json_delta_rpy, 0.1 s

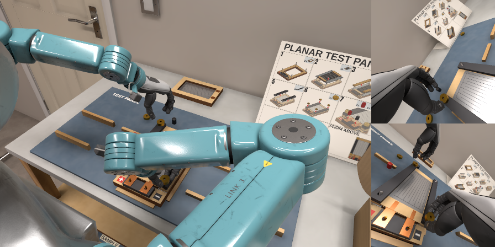R 390 -81 67, 0 0 -100, 97 -23 0, 17, tips 14 31 124, 24 64 125, 6 63 124. L 574 46 105, 0 0 -100, -92 40 0, 34, tips 15 -22 125, 24 -71 125, 7 -71 125. Base. Camera 64 -313 614, 66 35 -67, 47 -88 0

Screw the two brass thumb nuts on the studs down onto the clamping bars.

{"right": {"position": {"x": 0.0, "y": 0.0, "z": 0.5}, "rotation": {"roll": -0.1, "pitch": 0.1, "yaw": 0.3}, "grip": 0.02, "thumb": {"thumb_x": -0.1, "thumb_y": -1.4, "thumb_z": 0.5}}, "left": {"grip": 0.35}}
